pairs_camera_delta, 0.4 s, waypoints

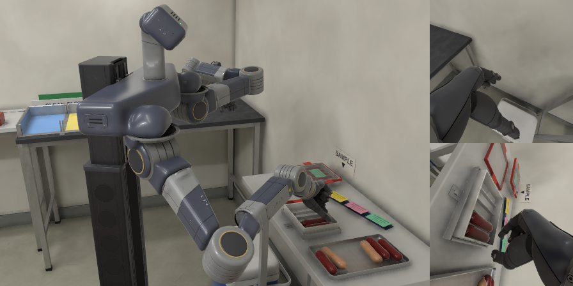R 326 209 1196, 64 73 22, 10 -36 93, 15, tips 15 26 124, 15 68 126, 7 43 74, -10 41 64, -22 40 58. L 57 -152 1777, 41 91 -4, -50 19 -84, 96, tips 15 12 123, 21 -106 124, 4 -106 125, -13 -107 122, -28 -104 102. Base. Camera 694, -1 -93 -36

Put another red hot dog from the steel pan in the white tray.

R: position x=+40 y=+9 z=-23 rotation rx=-1.2 ry=+24.5 rz=+7.7 grip=-1 thumb thumb_x=+0 thumb_y=+0 thumb_z=+0 index index_x=+0 index_y=+0 index_z=+0 middle middle_x=+0 middle_y=+0 middle_z=+0 ring ring_x=+0 ring_y=-1 ring_z=+1 little little_x=+1 little_y=+0 little_z=+1 | L: rotation rx=+0.1 ry=+0.0 rz=+0.1 | base forward=+0 left=+0 turn_left=+0.0
